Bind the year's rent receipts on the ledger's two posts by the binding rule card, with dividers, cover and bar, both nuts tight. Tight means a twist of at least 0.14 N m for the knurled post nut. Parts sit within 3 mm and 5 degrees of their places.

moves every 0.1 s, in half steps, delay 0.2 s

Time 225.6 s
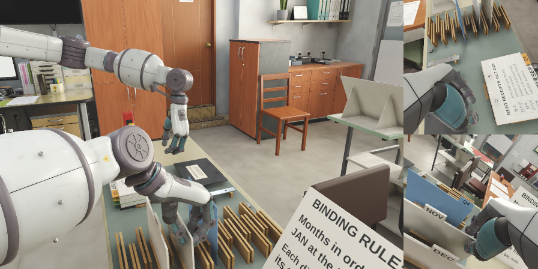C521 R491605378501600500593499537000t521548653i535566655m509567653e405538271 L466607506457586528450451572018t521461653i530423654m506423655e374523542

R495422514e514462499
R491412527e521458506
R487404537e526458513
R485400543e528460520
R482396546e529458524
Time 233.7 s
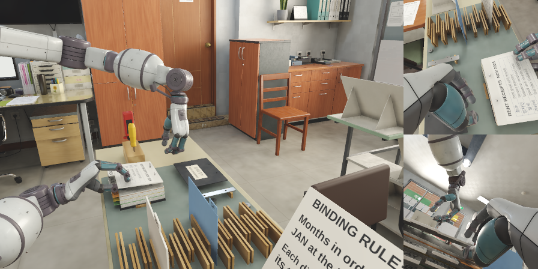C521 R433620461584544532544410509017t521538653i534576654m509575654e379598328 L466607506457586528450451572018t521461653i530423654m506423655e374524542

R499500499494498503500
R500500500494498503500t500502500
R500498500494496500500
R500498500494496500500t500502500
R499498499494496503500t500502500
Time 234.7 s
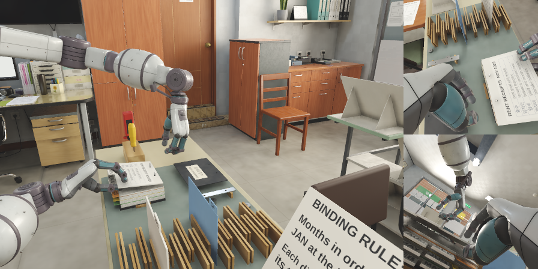C521 R430620460580550532547414519014t522540653i534575654m509575654e381596324 L466607506457586528450451572018t521461653i530423654m506423655e374524542

R458486478495500512500t499500500e486504476
R479452472495502514500e504492469
R504418469495502517500t500499500e521478465
R530400462491500522500m500500501e538464462
R545402454488500527500e547454461
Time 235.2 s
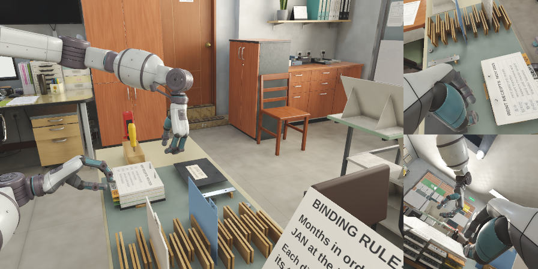C521 R421613454574560530556420522013t521541653i534575654m509575654e379596317 L465607506457586528450451572018t521461653i530423654m506423655e374524542

R558410450486502533500e552448464
R563422449486502536500e557442468
R565434448484500537500e557438468
R565442448486500539500e555436470
R567448442486500539500e551432468
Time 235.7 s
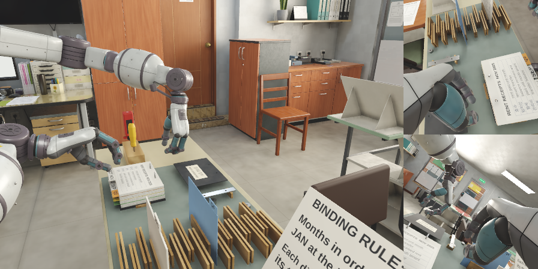C521 R433592441556580522574440530014t521541653i534575654m509575655e391584308 L466607506457586528450451572018t521461653i530423654m506423655e374523542

R571456435484502537500e547430464
R575466425484502537500e538430456
R578476419486500536500e529434448
R577488411489500533500e515440440
R573500407490500529500e505450439
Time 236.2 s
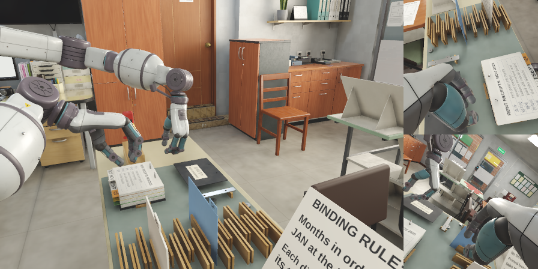C521 R449581424526596510589472536014t521541653i534575654m509575655e403567298 L465607506457586528450451572018t521461653i530423654m506423655e374523542

R567510407491500524500e496458442
R560520414492500520500e492468449
R550532432494502516500
R536544449496500510500
R519554474497500506500
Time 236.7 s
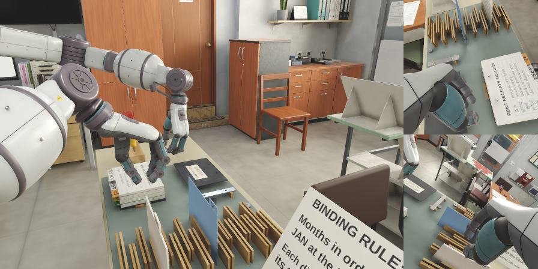C521 R466583401504600502593496538014t521541653i534575654m509575655e404555284 L465607506457586528450451572018t521461653i530423654m506423655e374524542

R507552490
R500534500
hold
hold
hold
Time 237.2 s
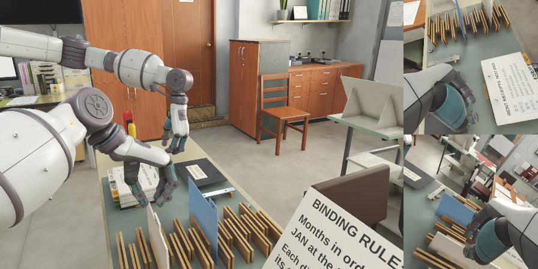C521 R469594396500600500593500537014t521541653i534575654m509575655e401557280 L465607506457586528450451572018t521461653i530423654m506423655e374524542

R497520500
R497536500
R497548500
R500546500e490512499
R500544500
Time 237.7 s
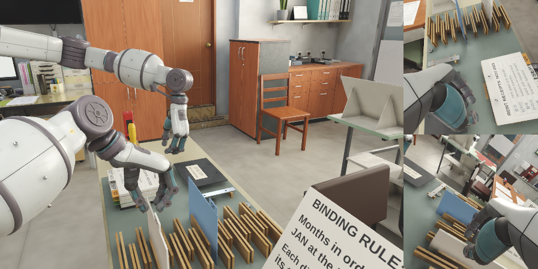C521 R469599396500600500593500537014t521541653i534575654m509575655e400559280 L465607506457586528450451572018t521461653i530423654m506423655e374524542

R501538499
R497526500
hold
hold
hold
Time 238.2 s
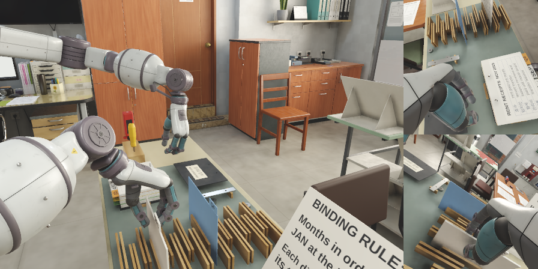C521 R469608396500600500593500537014t521541653i534575654m509575655e397562281 L465607506457586528450451572018t521461653i530423654m506423655e374524542

Rt500502500i500499500m500497500
Rt500505500i500496500m500494500
R503500500
Rt500505500i500495500m500494499
Rt500505500i500495500m500494499
Rt500505500i500495500m500495500
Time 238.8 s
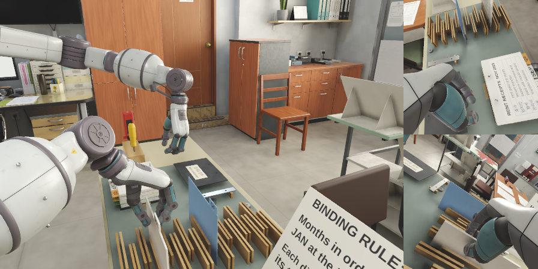C521 R469608396500600500593500537006t521544653i534572654m509570655e397562281 L466607506457586528450451572018t521461653i530423654m506423655e374523542

Rt500499500i500495500m499500500
Rt501510496i499497498m499496497
Rt502521492i498493496m499491494
Rt503529488i497490495m499487493
hold
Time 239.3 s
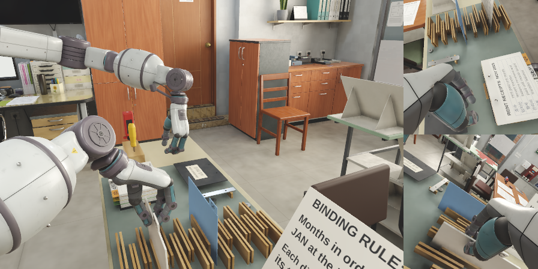C521 R469608396500600500593500537001t521546654i534567655m509567655e397562281 L465607506457586528450451572018t521461653i530423654m506423655e374523542

Rt503526490
Rt503525490
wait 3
R500498500
R500486500
R500472500
R501454501
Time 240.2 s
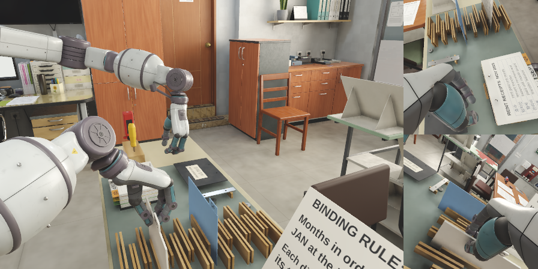C521 R469608396500600500593500537000t521549653i533567654m509567654e397562281 L466607506457586528450451572018t521461653i530423654m506423655e374523542

R499442504
R494432519e525474512
R486434539e532478527
R473456570e537494554
R461482595e535514576
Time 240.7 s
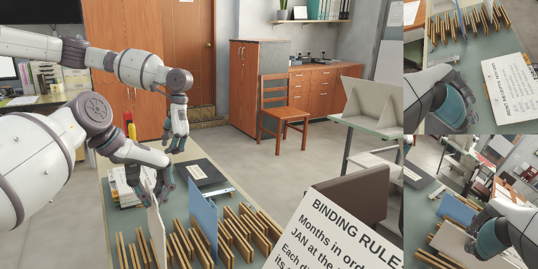C521 R468594399501600500593499537000t521549653i533567654m509567654e401558281 L466607506457586528450451572018t521461653i530423654m506423655e374523542

R456496609e533520591
R456496612e531518596
R456498609e526516598
R456500609e522516600
R456498609e519512603
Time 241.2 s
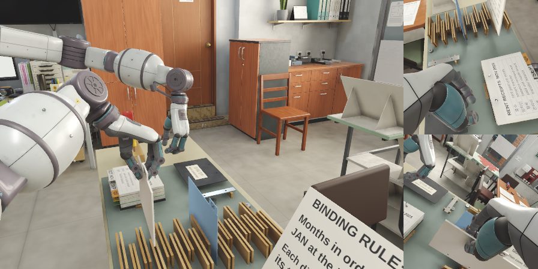C521 R458590423500600500593500537000t521549653i533567654m509567654e409560300 L466607506457586528450451572018t521461653i530423654m506423655e374523542

R456498609e515510604
R456498609e511510603
R456498606500500497500e507508602
R454500594504500487500e497512579
R452504575509500476500e489518553
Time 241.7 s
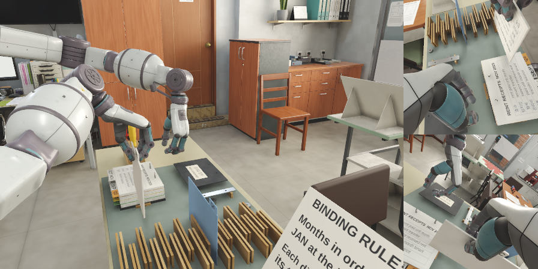C521 R447590451500600500593500537000t521549653i533567654m509567654e414563326 L466607506457586528450451572018t521461653i530423654m506423655e374523542

R454506550514500467500e485524522
R460508531516498463500
R465508517516498463500
R467508515516500463500
R468510514516500463500
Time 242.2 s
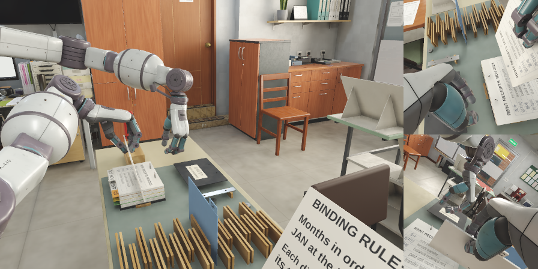C521 R437591467524597509590474536000t521549653i533568654m509567654e411568339 L465607506457586528450451572018t521461653i530423654m506423655e374524542

R467512515516500463500e481522496
R469512512516498463500e484518499
R471512514514498464500e483520503
R472516512513500466500e480522506
R474514514513500466500e482520511
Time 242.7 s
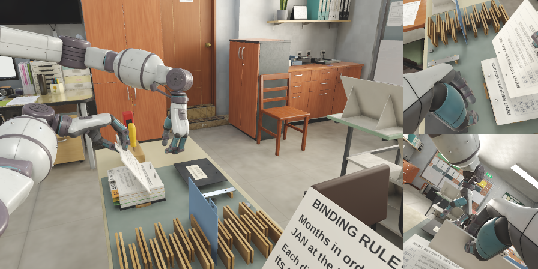C521 R431593471554582522576442530000t521549653i533568654m509567654e407574338 L466607506457586528450451572018t521461653i530423654m506423655e374523542

R476514514513500466500e483516512
R479520514511500467500
R482518513512500470500
R485518513510498471500
R485520513510498471500
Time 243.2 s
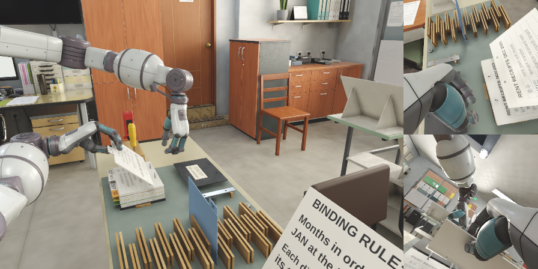C521 R425596475575560529555420522000t521549653i533568654m509567654e402579341 L466607506457586528450451572018t521461653i530423654m506423655e374523542

R486522515510498471500e490510526
R491522516510500474500e490508529
R494522516509500476500e491508530
R496526516509498476500e488508530
R499530516509498476500e484512529
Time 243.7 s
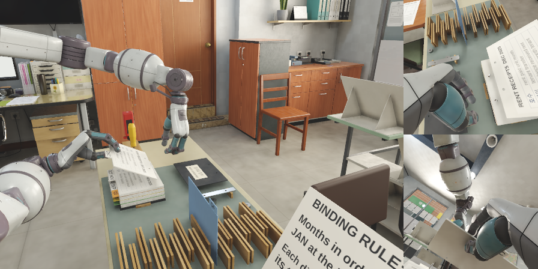C521 R423600479586537534534407514000t521549653i533568654m509567654e398582346 L466607506457586528450451572018t521461653i530423654m506423655e374524542

R503530517508500477500e471522528
R502532518508500477500t502524490i498488495e458534524
R502532515506500479500e454538520
R502526513506498481500e457532517
R502516507502498489500e472518510
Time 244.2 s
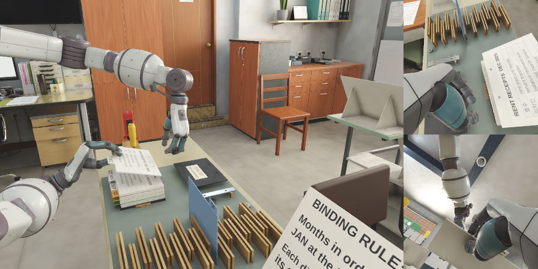C521 R423607483592515537514401507000t521549653i534568654m509567654e392587353 L465607506457586528450451572018t521461653i530423654m506423655e374524542

Re489506503
R500500500500500500500
hold
R500502500
R499514501497500500500e484514496
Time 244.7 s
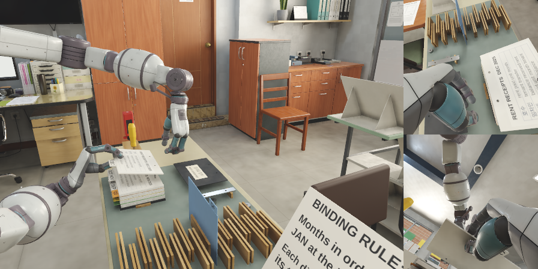C521 R424609484592508537507400505000t521549653i534568654m509567654e386592356 L466607506457586528450451572018t521461653i530423654m506423655e374523542

R499526501496502502500e469526496
R499524499e474522495
R500508500499500499500e491508497
Re500500497
R499500499
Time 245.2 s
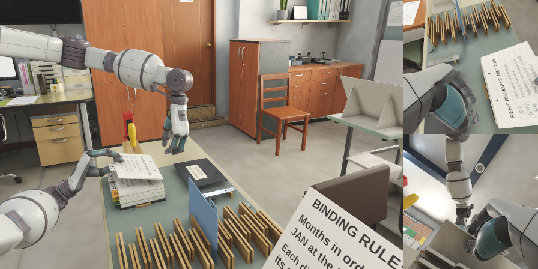C521 R424613484593510536508401507000t521549653i534568654m509567654e381595355 L465607506457586528450451572018t521461653i530423654m506423655e374524542

hold
R499502499
R499506499e486508495
R499510499500498497500e479514494
R499512499e477514495
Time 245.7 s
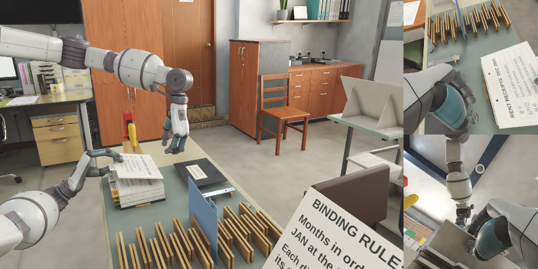C521 R423613484593509537507401507000t521549653i534568654m509567654e381596355 L466607506457586528450451572018t521461653i530423654m506423655e374524542

R500514500e480514498
R500514500e479514499
hold
R500502500500500500500
hold
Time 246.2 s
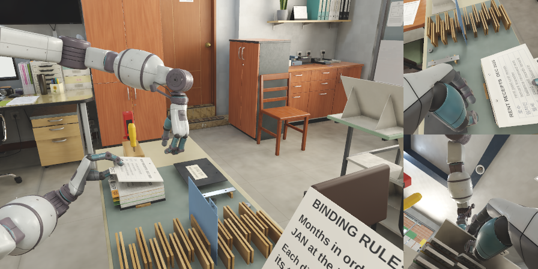C521 R423617484592509537506400507000t521549653i534568654m509567654e376599354 L465607506457586528450451572018t521461653i530423654m506423655e374524542

hold
R500498500499500504500
R500496500496500510500
R500496500492500514500
R500500500491500519500
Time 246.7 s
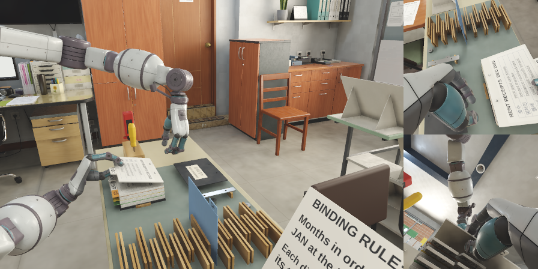C521 R423617484592511537509401508000t521549653i534568654m509567654e375600353 L466607506457586528450451572018t521461653i530423654m506423655e374524542

R501504501490500523500
R503508500490500526500
R501506499490500523500
R501506499491500519500
R500502500495500512500
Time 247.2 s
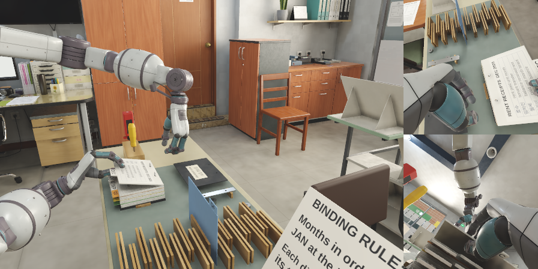C521 R424618484588531536527405516000t522548653i534568654m509566654e374601349 L465607506457586528450451572018t521461653i530423654m506423655e374524542

R500502500
hold
hold
R500500500500500503500t501519493i498491496m499492496
R500500500500502506500t500507498i499497499m500497499
R500498500499502507500t500499500i500501500m500501500
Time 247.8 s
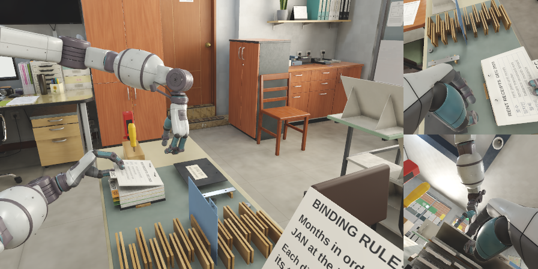C521 R423619484586538535533408519000t522548653i534567654m509566654e373602347 L466607506457586528450451572018t521461653i530423654m506423655e374524542

R500498500499502507500e503498500
R500498500499500507500i500501500m500501500
R500498500502500507500t500501499i500502500m500501500
R500498500502502507500t500499499i500504500m500503500
R500498500499502507500t500496499i500506500m500508500
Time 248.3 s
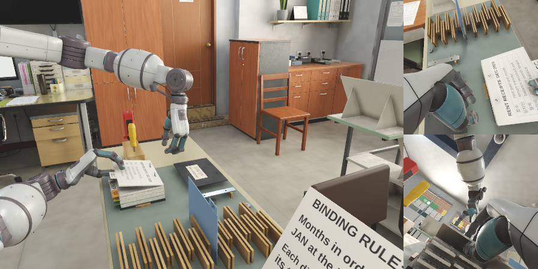C521 R423619484584543534538410519003t521545654i534568654m509567654e373602347 L466607506457586528450451572018t521461653i530423654m506423655e374523542

R499498501499502507500t500495499m500508500
R496498499500502506500t500495500m500505501
R486498495499500507500
R474498490497500509500
R463498484497500509500i500500501
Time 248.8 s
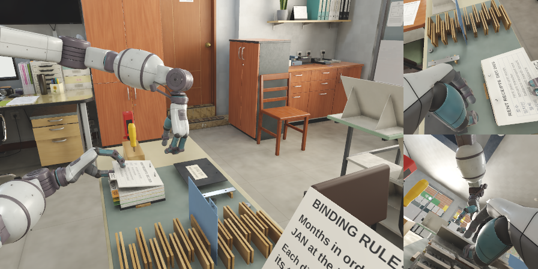C521 R423619484582547533544412518015t521539653i534574654m510575654e372602347 L466607506457586528450451572018t521461653i530423654m506423655e374523542

R457498482496500507500t500501501
R457492479496500507500t500502501e486508479
R461484477t500503500e491506478
R481452471501502499500e505498474
R504422466504500490500e521490468
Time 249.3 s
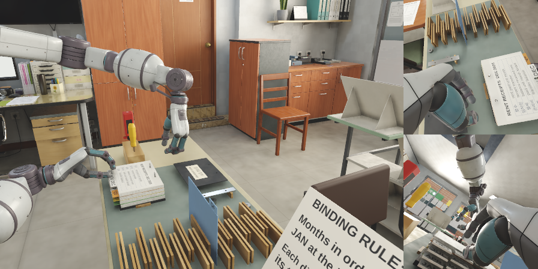C521 R414618480578554531550416521016t521538654i534575655m510575655e368605342 L465607506457586528450451572018t521461653i530423654m506423655e374524542

R537408458505500488500e537478458
R557420447e543474447
R574428441500502500500e547468440
R580438438497500503500e547466437
R585444437497500506500e546462436
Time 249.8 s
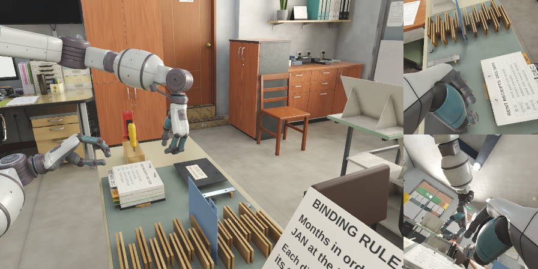C521 R417601470580550532546413518014t521541653i534575655m510575655e374601332 L466606506457586528450451572018t521461653i530423654m506423655e374523542

R587450433497502509500e544460435
R589452433497502509500e543456436
R591456431496500510500e541452435
R592458433493500513500e543448436
R592460433492500517500e543442439
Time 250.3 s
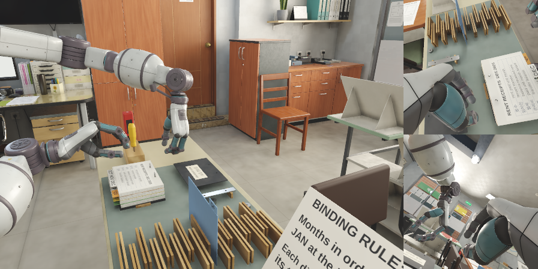C521 R438587454577555531551417520014t521541653i534575655m510575655e385592316 L465607506457586528450451572018t521461653i530423654m506423655e374523542

R595464433491500522500e545436443
R597468434490500526500e549428447
R598478438487502532500e552424456
R594484443486502536500e554420465
R585492453486500539500e550420475
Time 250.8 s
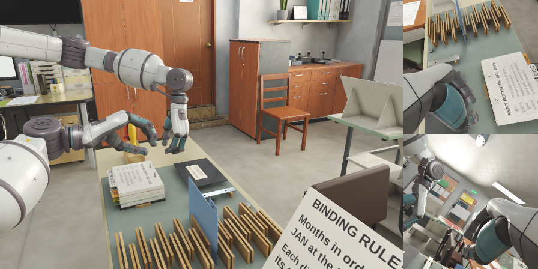C521 R462578437567569527564428526014t521541653i534575655m510575655e397576300 L466607506457586528450451572018t521461653i530423654m506423655e374523542

R574500462486500539500e546426488
R564504469486500539500e544434500
R557510474484500537500e541440508
R553514475484500537500e539446514
R551514477486502536500e536448520
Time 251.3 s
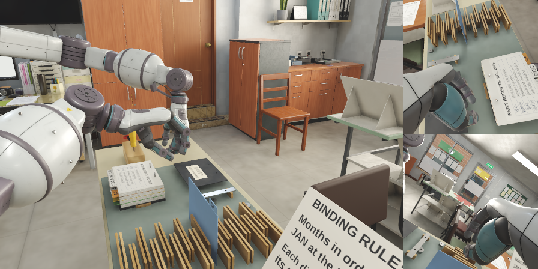C521 R482578425541590516583456534014t521541653i534575655m510575655e409557295 L466607506457586528450451572018t521461653i530423654m506423655e374523542

R550516478487502534500
R546520483489500533500
R539530484490500529500
R532544486490500523500
R518552492493500513500
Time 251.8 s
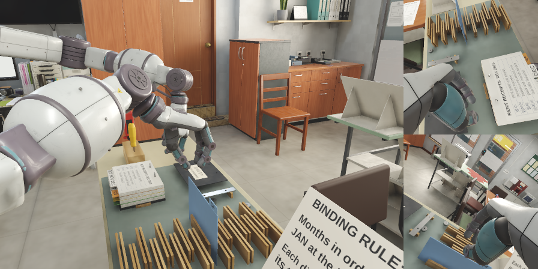C521 R493582419511599504592488537014t521541653i534575655m510575655e418545301 L466607506457586528450451572018t521461653i530423654m506423655e374523542

R507552495
R499536499
hold
hold
hold
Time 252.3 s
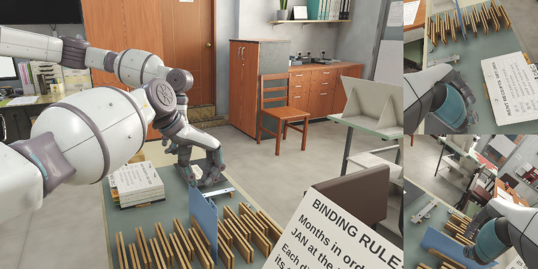C521 R497594417500600500593500538014t521541653i534575655m510575655e418547305 L466607506457586528450451572018t521461653i530423654m506423655e374524542

hold
hold
R500518500
R499536501e496510502
R496550502
